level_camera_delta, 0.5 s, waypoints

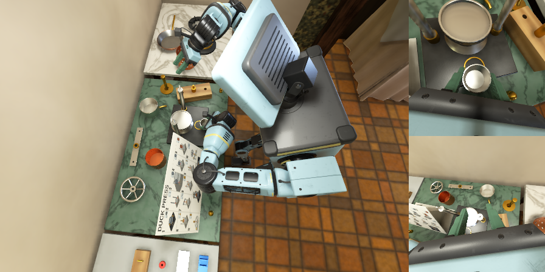R -122 650 595, -64 74 -20, -29 0 96, 43. L -4 964 468, -52 80 30, 50 0 87, 54. Base. Camera 1801, 0 93 37, 100 0 0

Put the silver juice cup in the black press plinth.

R500500500 L466500511502500501496 B500500500
